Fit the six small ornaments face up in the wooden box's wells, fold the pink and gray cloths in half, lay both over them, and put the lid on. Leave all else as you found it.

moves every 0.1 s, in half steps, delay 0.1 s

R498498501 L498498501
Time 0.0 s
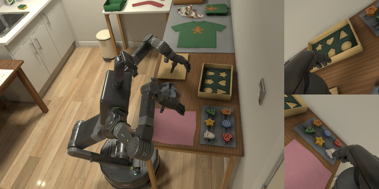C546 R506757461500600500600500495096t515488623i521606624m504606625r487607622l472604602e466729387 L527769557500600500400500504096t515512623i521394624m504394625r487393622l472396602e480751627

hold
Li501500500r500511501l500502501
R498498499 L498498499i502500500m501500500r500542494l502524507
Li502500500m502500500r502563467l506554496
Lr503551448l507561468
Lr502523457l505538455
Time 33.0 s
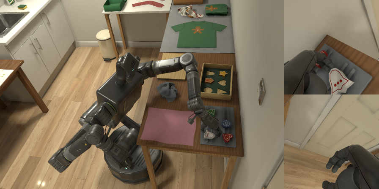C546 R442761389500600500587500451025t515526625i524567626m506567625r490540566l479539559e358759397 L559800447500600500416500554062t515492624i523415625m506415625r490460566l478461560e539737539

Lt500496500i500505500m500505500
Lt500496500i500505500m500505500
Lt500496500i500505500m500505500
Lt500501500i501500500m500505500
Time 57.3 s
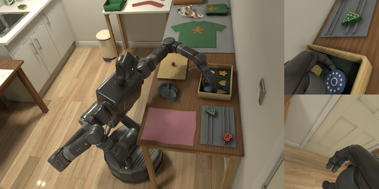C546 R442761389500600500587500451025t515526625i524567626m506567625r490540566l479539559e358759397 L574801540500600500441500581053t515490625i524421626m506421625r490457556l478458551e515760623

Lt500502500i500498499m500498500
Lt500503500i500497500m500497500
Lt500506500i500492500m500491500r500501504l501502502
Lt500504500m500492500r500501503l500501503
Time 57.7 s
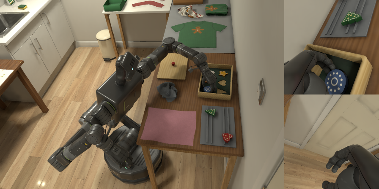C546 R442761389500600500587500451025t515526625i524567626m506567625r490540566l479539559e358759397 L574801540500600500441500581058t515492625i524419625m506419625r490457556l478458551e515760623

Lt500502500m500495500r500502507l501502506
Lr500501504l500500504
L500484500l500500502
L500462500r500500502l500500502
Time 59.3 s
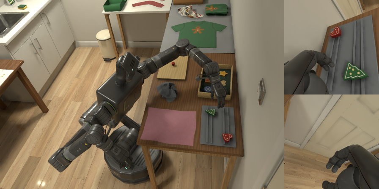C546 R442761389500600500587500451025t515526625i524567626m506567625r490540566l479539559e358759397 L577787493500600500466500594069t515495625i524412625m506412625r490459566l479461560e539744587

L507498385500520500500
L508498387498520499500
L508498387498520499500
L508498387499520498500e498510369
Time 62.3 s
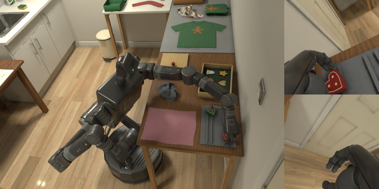C546 R442761389500600500587500451025t515526625i524567626m506567625r490540566l479539559e358759397 L581800440500600500497500600068t515495625i524412625m506412625r490459566l479461560e539754528

hold
Lt500498500i500503500m500503500
Lt500496500i500505500m500505500
Lt500496500i500505500m500505500
Lt500496500i500505500m500505500
Lt500496500i500505500m500505500
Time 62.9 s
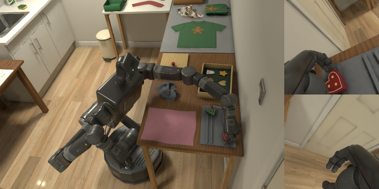C546 R442761389500600500587500451025t515526625i524567626m506567625r490540566l479539559e358759397 L581800440500600500497500600060t515491625i524417625m506417625r490459566l479461560e539754528

L499498502t500496500i500505500m500505500
Lt500496500i500505500m500505500
Lt500496500i500505500m500505500
Lt500501500i500505500m500505500
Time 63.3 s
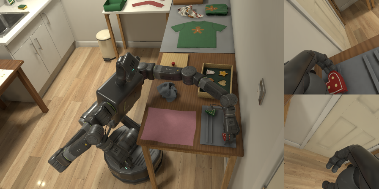C546 R442761389500600500587500451025t515526625i524567626m506567625r490540566l479539559e358759397 L581800440500600500497500600050t515487625i524423625m506423625r490459566l479461560e539754528

Lt500497500i499501500m500501500
Lt500490499i499502500m500502499r500500498l500499498
Lt501483498i499504499m500504498r500500497l500500497
L499494502i500506499m500506498l501500497
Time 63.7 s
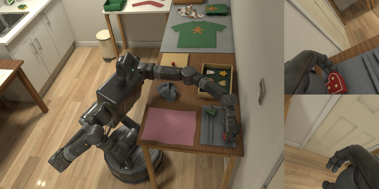C546 R442761389500600500587500451025t515526625i524567626m506567625r490540566l479539559e358759397 L581800440500600500497500600048t515487624i524423626m506423625r490459565l479461558e539754528

L499474502t501485498i499509499m500509498r500500497l501500497
L498452507r500500497
L502436527499498498500t501485498l500500498
L508436554502494499500r499500497l500500498e511460551
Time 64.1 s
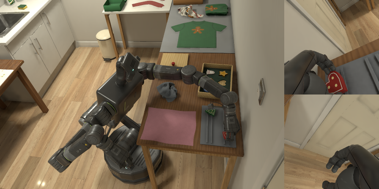C546 R442761389500600500587500451025t515526625i524567626m506567625r490540566l479539559e358759397 L581794440500600500497500600047t515486624i524424626m506424625r491460561l479461555e539752527

L515456585500488500500e522466587
L517482606500486500500r500499497l500499498e523480612
L518496618498486501500e520492621
L518500616500486500500e510494610
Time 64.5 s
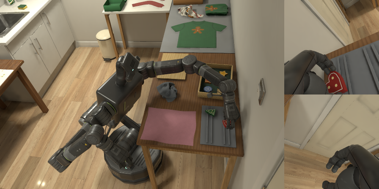C546 R442761389500600500587500451025t515526625i524567626m506567625r490540566l479539559e358759397 L584787457501600500489500599047t515486624i524424626m506424625r490459558l479460553e543746544

L517496614501486502500r499499499l500499499
L517498614501486502500
L518498616500484500500
L518498616500484500500r500499499l500499499
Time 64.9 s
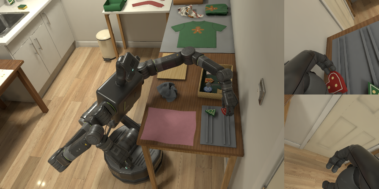C546 R442761389500600500587500451025t515526625i524567626m506567625r490540566l479539559e358759397 L588787480500600500479500598047t515486624i524424626m506424625r490458557l478459551e544745567

L518498616500486500500e480502587
L520498615501486502500
L519496613500486500500
L518498616500484500500
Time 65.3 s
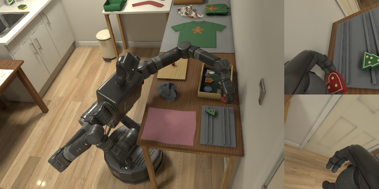C546 R442761389500600500587500451025t515526625i524567626m506567625r490540566l479539559e358759397 L592787503500600500469500595047t515486624i524424626m506424625r490457556l478458551e540747585

L517498614500484500500
L517498614501486502500e468510562
L517498614502486501500
L517498612500486500500
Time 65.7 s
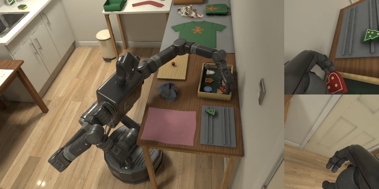C546 R442761389500600500587500451025t515526625i524567626m506567625r490540566l479539559e358759397 L597787529500600500458500591047t515486624i524424626m506424625r490457556l478458551e532750603

L517498612500486500500
L518500609500486500500
L515508592502488499500
L510516568502490499500
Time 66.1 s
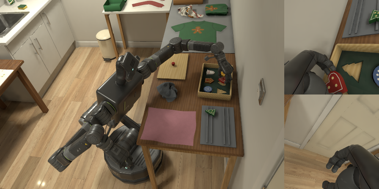C546 R442761390500600500587500451025t515526625i524567626m506567625r490540566l479539559e358759397 L600788548500600499450501587047t515486624i524424626m506424625r490457556l478458551e527753610

L505528538
L500534515
L498526501
hold
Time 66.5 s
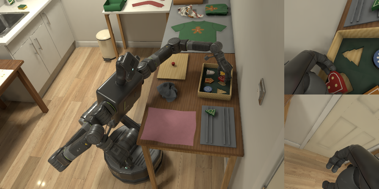C546 R442761389500600500587500451025t515526625i524567626m506567625r490540566l479539559e358759397 L601794555500600500448500585047t515486624i524424626m506424625r490457556l478458551e524756614

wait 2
L498496501
L498496501
L498496499
hold
L498496499
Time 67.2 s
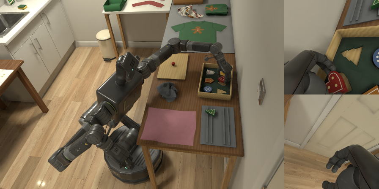C546 R442761389500600500587500451025t515526625i524567626m506567625r490540566l479539559e358759397 L601794555500600500448500585047t515486624i524424626m506424625r490457556l478458551e524756614

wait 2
L499508498500498500500
L501518496
L499522496500498500500
L499514498
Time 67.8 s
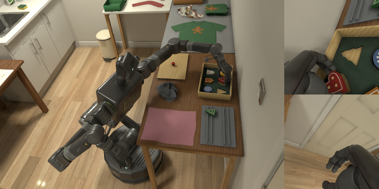C546 R442761389500600500587500451025t515526625i524567626m506567625r490540566l479539559e358759397 L601796554500600500447500585047t515486624i524424626m506424625r490457556l478458551e524756614

L498510501
L498508501
L498508501
L498508501t500485498i500508499m500507499
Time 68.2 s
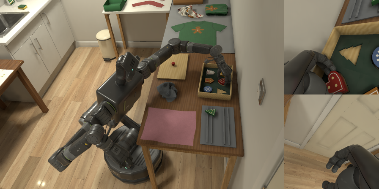C546 R442761389500600500587500451025t515526625i524567626m506567625r490540566l479539559e358759397 L601799554500600500446500584047t515486624i524424626m506424625r490457556l478458551e524757614

hold
hold
hold
Lt500489499i499506499m500506499
